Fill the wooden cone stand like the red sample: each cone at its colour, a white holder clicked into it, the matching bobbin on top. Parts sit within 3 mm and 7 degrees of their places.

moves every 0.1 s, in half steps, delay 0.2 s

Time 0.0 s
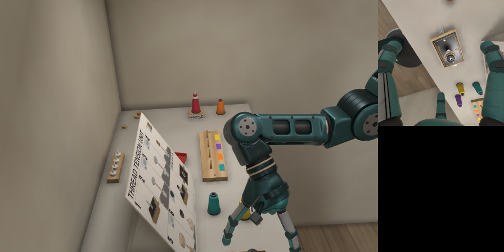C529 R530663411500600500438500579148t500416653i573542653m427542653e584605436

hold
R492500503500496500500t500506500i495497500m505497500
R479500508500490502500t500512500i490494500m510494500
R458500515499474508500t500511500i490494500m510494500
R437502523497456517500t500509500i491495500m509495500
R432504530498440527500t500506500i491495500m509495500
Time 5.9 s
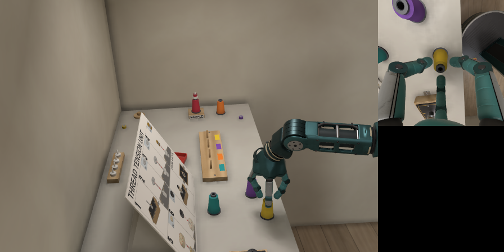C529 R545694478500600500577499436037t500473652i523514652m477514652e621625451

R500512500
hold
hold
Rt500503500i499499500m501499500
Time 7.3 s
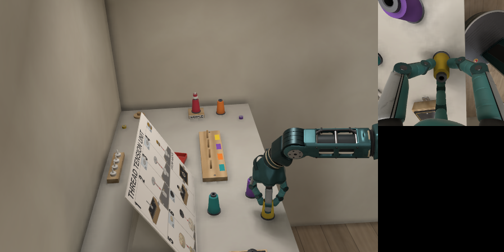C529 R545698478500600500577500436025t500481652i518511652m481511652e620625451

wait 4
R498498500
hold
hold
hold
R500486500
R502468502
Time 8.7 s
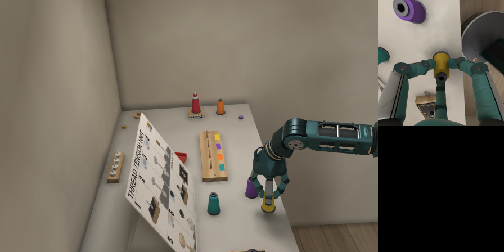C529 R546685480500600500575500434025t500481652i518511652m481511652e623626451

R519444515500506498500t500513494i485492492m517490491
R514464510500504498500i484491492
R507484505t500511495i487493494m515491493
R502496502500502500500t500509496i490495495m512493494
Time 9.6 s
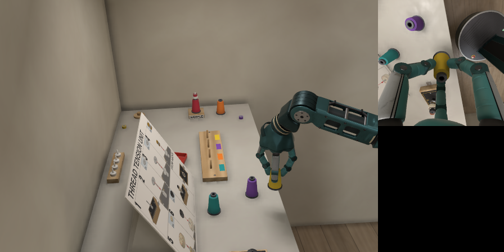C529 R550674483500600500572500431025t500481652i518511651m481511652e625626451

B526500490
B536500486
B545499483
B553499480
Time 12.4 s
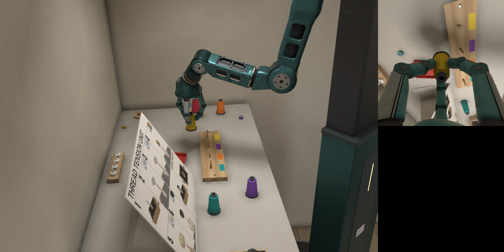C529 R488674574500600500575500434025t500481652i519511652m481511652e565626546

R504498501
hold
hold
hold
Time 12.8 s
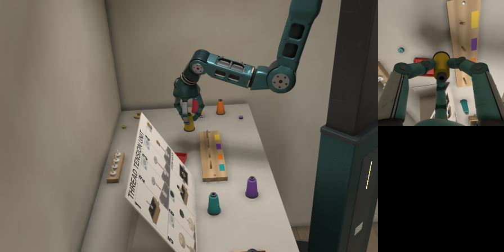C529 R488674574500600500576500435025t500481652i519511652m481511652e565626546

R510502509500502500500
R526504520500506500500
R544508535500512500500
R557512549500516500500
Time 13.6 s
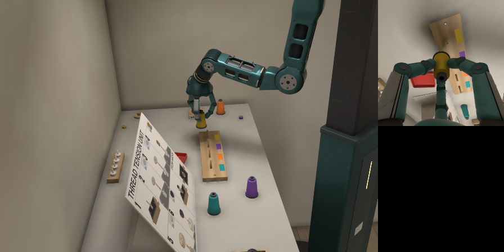C529 R504679587500600499564500423025t500481652i519511652m481511652e574627545

R512510508
hold
Ri490495496m513493493
R500500500
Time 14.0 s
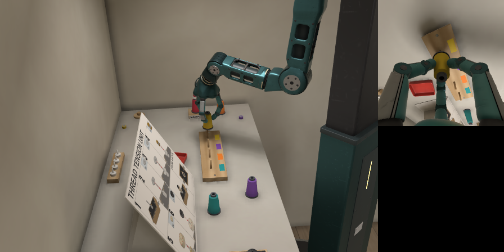C529 R506681589500600500561500421025t500481652i519511652m481511652e576628545

hold
R496502503
R493504505
R493510505
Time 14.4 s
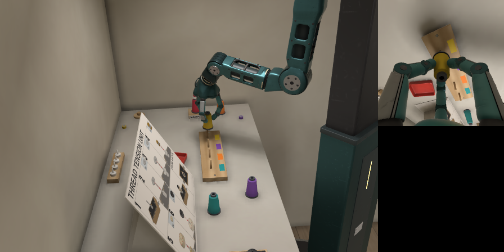C529 R505682589500600500561500421025t500481652i519511652m481511651e575628545

R496516503
R498520500
R500524500
R500528500
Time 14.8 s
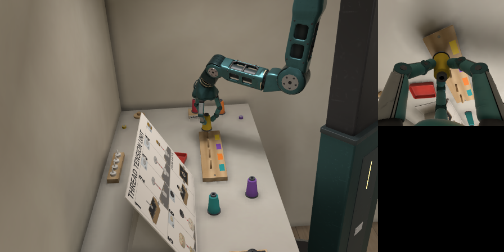C529 R505685590500600500561500421025t500481652i519511652m481511651e574627545

R500532500
R500530500
R500526500
R500518500
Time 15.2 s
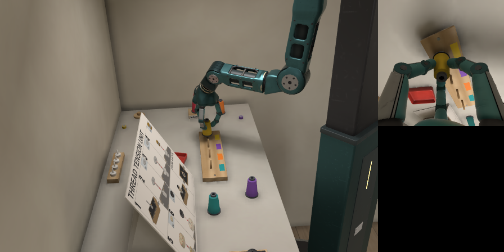C529 R505691590500600500562500421025t500481652i519511652m481511651e574627546

R500514500t500507497i492496497m510495495
Rt500502499i497499499m503498499
Rt500499500i501500500m499500500
Rt500499500i501501500
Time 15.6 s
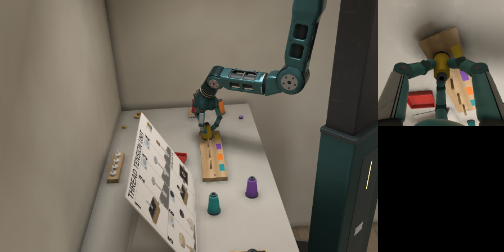C529 R505694590500600500561501421026t500480652i519511652m481511651e574627546

Rt500498500i502501500m499501500
Rt500498500i502501500m498501500
Rt500497500i503502500m497502500
Ri502501500m498501500
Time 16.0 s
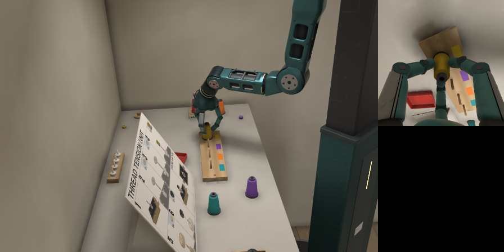C529 R505694590500600500561500421031t500478652i521512652m479512652e574627546

Rt500497500
R500500500t500497500
Rm500500501
hold
Ri501500501m499500501
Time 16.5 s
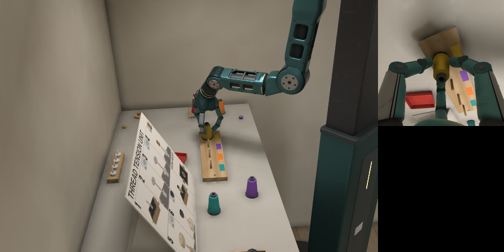C529 R505694590500600500561500421037t500473652i523513652m477513652e574627546

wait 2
R500492500
R500482500
R500470500
R500462502
R504454513
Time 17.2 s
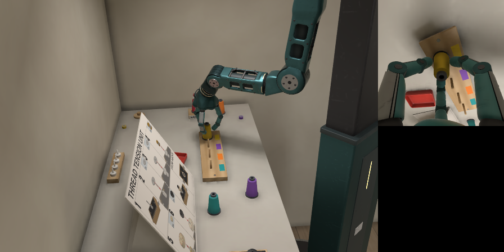C529 R505691590500600500561501421037t500473652i524514653m477514653e574627545

R510452533500502498500
R517456562500506498500
R523466587500510500500
R528480605500516500500
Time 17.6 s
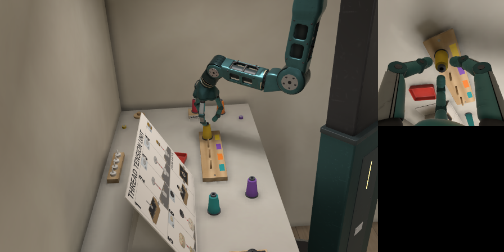C529 R506682594500600500561500420037t500473652i524514653m477514653e573627547

R529492611500522500500
R531504610500526500500
R531512608500526500500
R531516608502526500500
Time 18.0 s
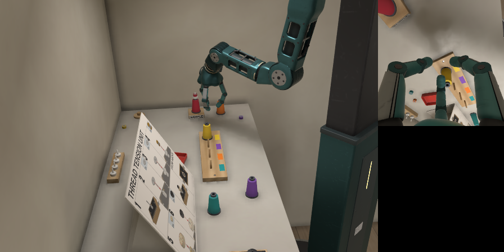C529 R512679616500600500550500413037t500473652i524514653m476514653e567625556

R530518606502524500500
R529520597502522500500
R525518585502520500500
R517516562502514500500
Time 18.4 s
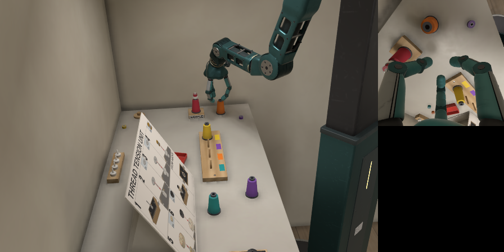C529 R520683641500600499531499405037t500473652i524514653m476514653e562621570

R509512539502508500500
R503506516
hold
hold
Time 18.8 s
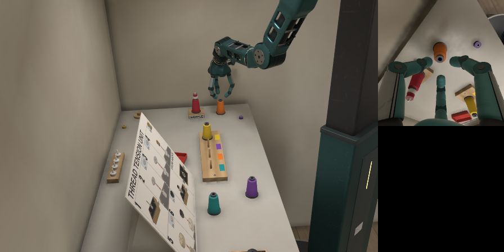C529 R522685651500600499525499403037t500473652i524514653m476514653e560617578

hold
R502514500
R502532502
R502546502
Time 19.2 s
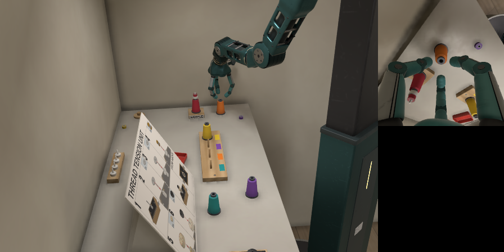C529 R522685650500600500525500403037t500473652i524514653m476514653e560617577

R500550502
R500544500500502500500
R500530500
R500516498
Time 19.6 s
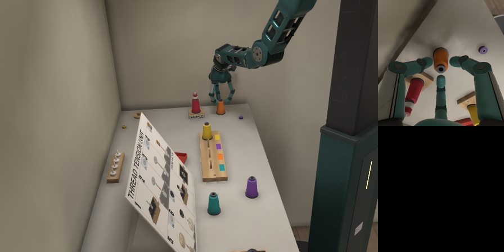C529 R523696651500600500524500403037t500473652i524514653m476514653e558615581

hold
hold
Rt500502501i497498500m503498500
Rt500504501i495497500m505497500
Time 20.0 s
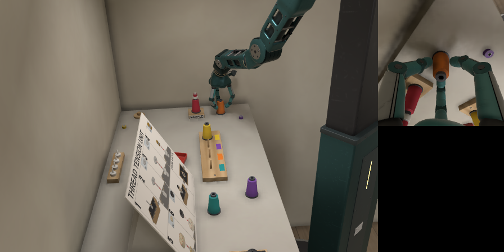C529 R523698651500600500524500403037t500473652i524514653m476514653e558615581

Rt500504501i495497500
Rt500501499i498499499m502499499
Rt500506498i493496497m507496497
Rt500512495i486492493m514492493
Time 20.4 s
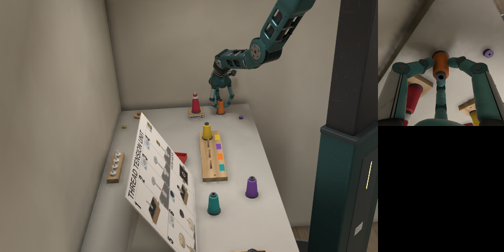C529 R523698651500600500524500403028t500477652i519511652m481511652e558615581

R500500500t500516493i480489489m519489490
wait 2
R500490498
R500478490
R499474468500498500500
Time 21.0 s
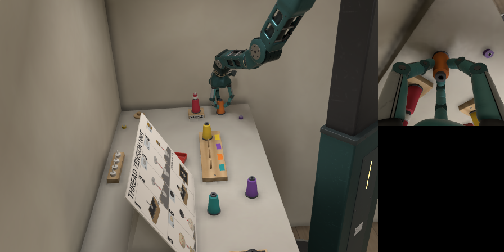C529 R523697651500600500524500403025t500479652i518510652m483510652e558615581

R499474443500496500500
R496474417500492500500
R496472403500490500500
R496472395500486498500
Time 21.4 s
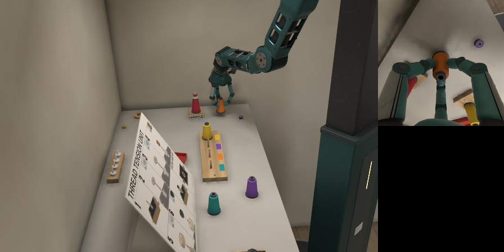C529 R522692640500600500527500404025t500479652i518510652m483510652e563622569

R496472393500482498500
R494474393498478500500
R494474393498474500500
R494476393498470500500
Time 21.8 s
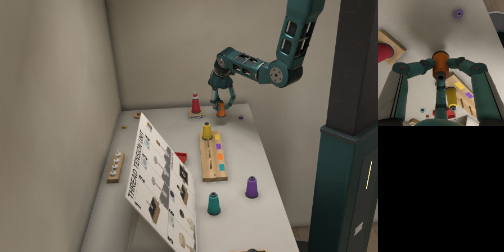C529 R521686618500600501538501408025t500479652i518510652m483510652e572627552

R492478392498468500500
R488482393498472500500
R484486391498474498500
R478492392498478498500
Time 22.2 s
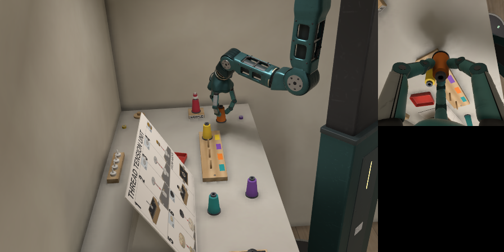C529 R519681595500600501557501418025t500479652i518510652m483510652e582628541

R472496393498480500500
R464502397498482500500
R461506399498486500500
R460508407498490500500
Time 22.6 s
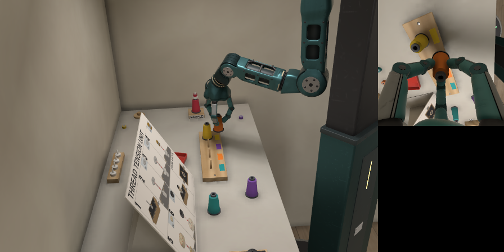C529 R513679570500600501570501428025t500479652i518510652m483510652e588627540

R464508421498492500500
R474508444
R484508464498498500500
R493506483
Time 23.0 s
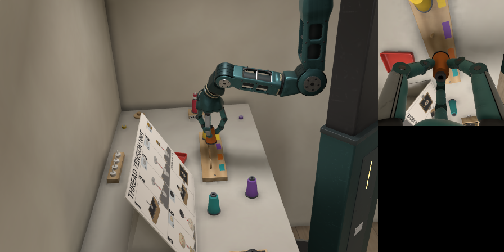C529 R506681556500600501573501432025t500479652i518510652m483510652e585628542

hold
hold
hold
R500508502
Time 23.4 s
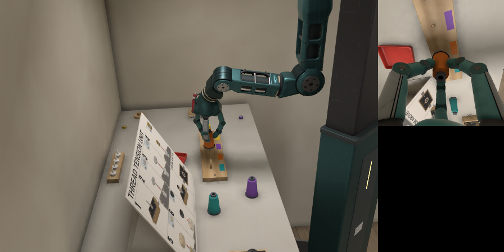C529 R506682554500600500573500432025t500479652i518510652m483510652e584628542

R500518502
R502524502
R500526500
R500528500
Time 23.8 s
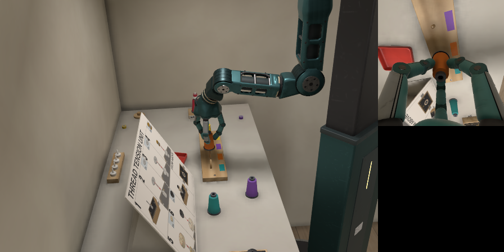C529 R506686554500600500573500432025t500479652i518510652m483510652e584628542

R500530500
R500528500
R500524500
R500518500
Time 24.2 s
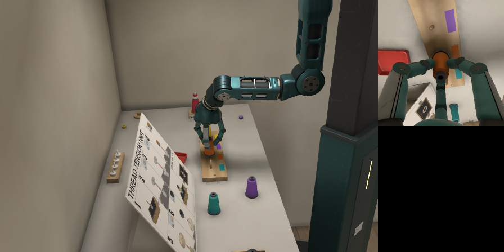C529 R506691554500600500573500432025t500479652i518510652m483510652e584628542

R500514500t500511495i486492493m514493493
Rt500504499i495497498m505497498
R500502500t500499500i501500500m499500500
Rt500499500
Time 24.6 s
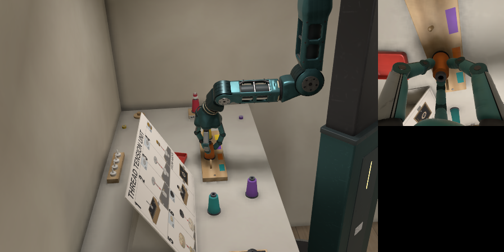C529 R506694554500600500573500432025t500478652i518511652m482510652e584628542

Rt500498500i501501500m499501500
Rt500498500i502501500m498501500
Rt500497500i503501500m497502500
hold
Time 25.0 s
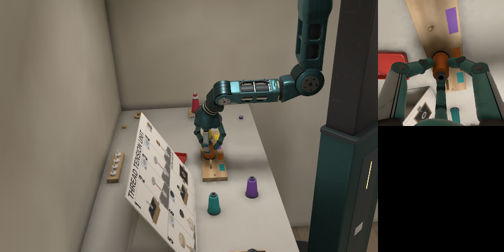C529 R506694554500600500573500432031t500476652i521512652m480512652e584628542

Ri502501500m498501500
Rt500499500m498501500
hold
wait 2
R500492500i501500500
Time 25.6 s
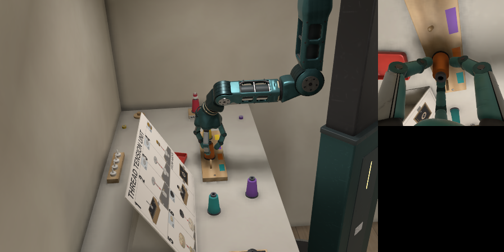C529 R506694554500600500573500432037t500473652i523513652m477513652e584628542

R500482500
R502472500
R500464498
R498458486500494500500
R493454471500488500500
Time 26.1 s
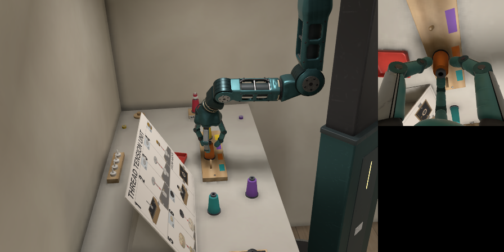C529 R506689554500600500573500432037t500473652i524514652m477513652e585628542

R491452445500480500500
R487452423498472500500
R489462409498466498500
R493478400500464498500
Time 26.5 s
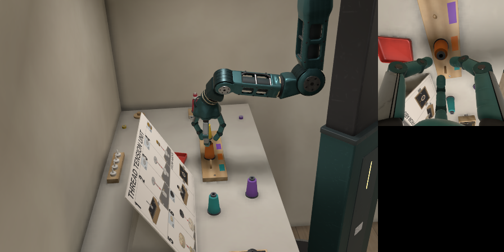C529 R504680546500600501580501440037t500473652i524514652m477513652e584628542

R498498395500464500500
R502512392498464500500
R506518393498462498500
R511522395498462498500
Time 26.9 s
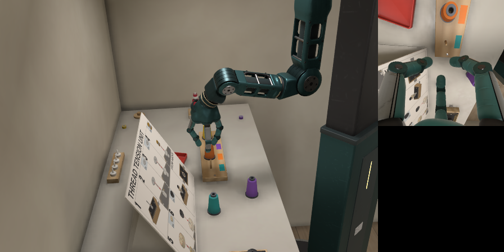C529 R503677522500600501594501466037t500473652i524514652m477513652e580628542

R511522395498462500500
R509524395498464500500
R504522404498468500500
R504520418498472498500
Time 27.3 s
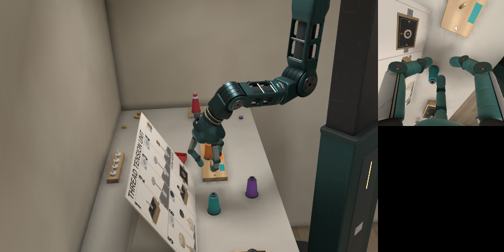C529 R505681503500600501599500490037t500473652i524514652m477513652e575627538

R502516443498480498500
R500512465498488500500
R501506484
hold
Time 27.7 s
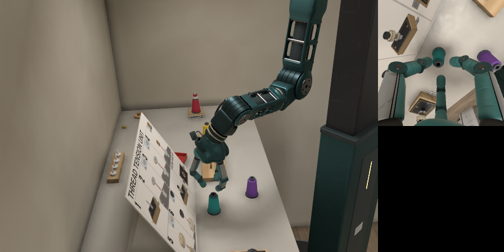C529 R505685487500600501600499507037t500473652i524514652m477513652e571627533

hold
hold
R500514502
R500530502
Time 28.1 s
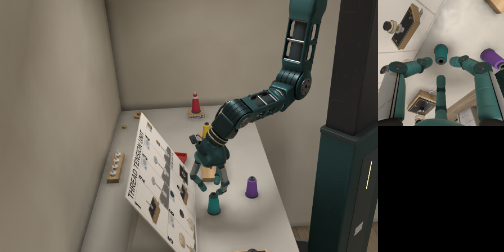C529 R505685486500600500600500509037t500473652i524514652m477513652e571627533

R500546502
R500552502
R500544502
R500530500
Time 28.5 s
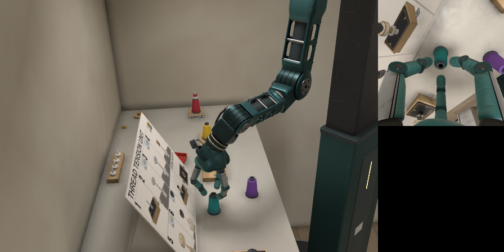C529 R505692486500600500600500509037t500473652i524514652m477513652e571627532

R500514500
hold
hold
Rt500502500i498499500m502499500
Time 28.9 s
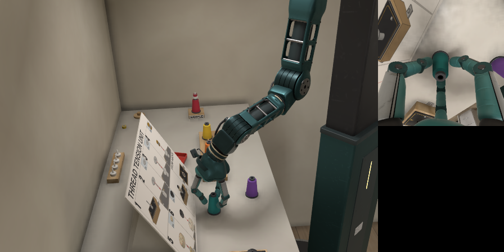C529 R505698486500600500600500509037t500473652i524514652m477513652e570626532

Rt500505500i496498500m503498500
R500502500
Rt500505500i496498500m503498500
Ri497498500m503498500
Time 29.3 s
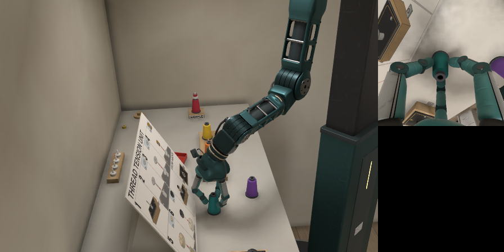C529 R506698486500600500600500509031t500477652i521512652m479512652e570626532

Rt500502499i496498499m503498499
Rt500506497i492495496m508495496
Rt500510495i487493493m513493493
hold
hold
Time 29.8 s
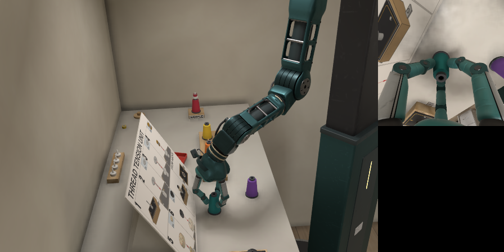C529 R505698486500600500600500509025t500480652i518510652m481511651e570626532

R500488502
R501476508m511493495
R501470528500504500500
R500468551500508500500
R501462575500514500500
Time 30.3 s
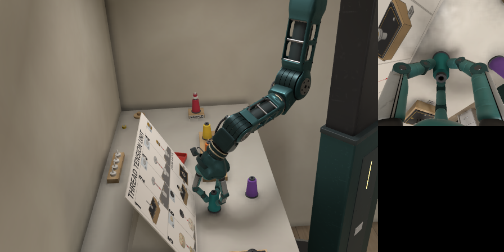C529 R506694489500600500600500508025t500480652i518510652m481511651e572627534

R499460591500518500500
R497458600500522500500i488493494m512493494
R495460600502522500500t500511496i486492493m514491493
R495470602502518500500t500512494i484491491m516490491
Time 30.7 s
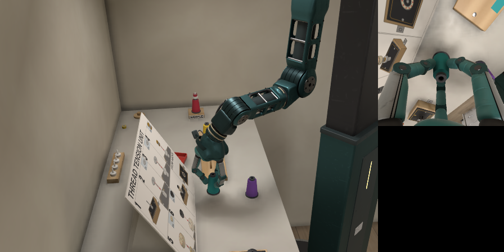C529 R506687504500600499600500497025t500480652i518510652m481511651e579628541

R497480604502516500500t500513494i483490491m517490491
R500490597502518500500
R502496585502520500500
R502502560502518500500
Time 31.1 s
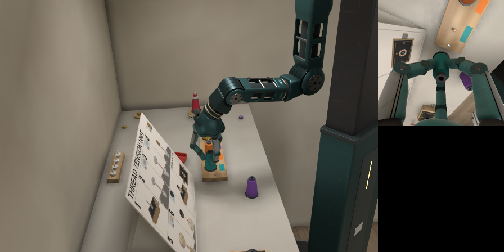C529 R505681526500600499599500484025t500480651i518510652m481511651e586628543

R502506536502512500500
R501504518t500510496i486492493m514491493
R501502506500502500500t500508497i489494495m511493495
R500500500
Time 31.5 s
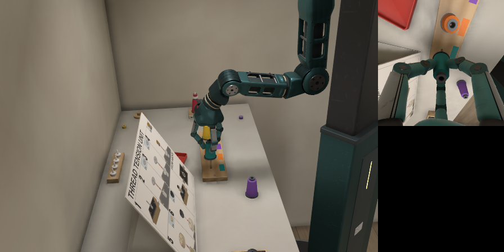C529 R506682537500600500596499473025t500480651i518510652m481511651e587628543

hold
hold
R500508500
R500516500502500502500
R500524500
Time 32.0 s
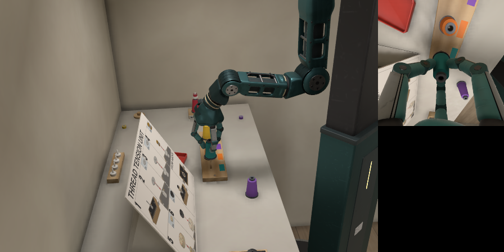C529 R506682537500600499596500472025t500480652i518510652m481511652e588627543

R500526498500500500500
R500528500
R500528500
R500526500
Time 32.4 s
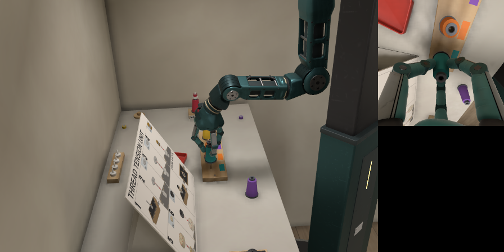C529 R506688537500600500596500472025t500480652i518510652m481511652e588627543

R500524500
R500520500
R500514500t500506497i492495496m509495496
Rt500502499i497498499m503498499
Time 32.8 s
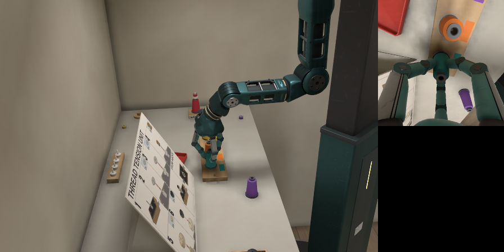C529 R506692537500600500596500472025t500480652i518510652m481511652e587628543

R500502500t500499500i501500500m499500500
Rt500499500m499501500
Rt500498500i501501500m498501500
Rt500498500i502501500m498501500
Rt500497500i503502500m498501500
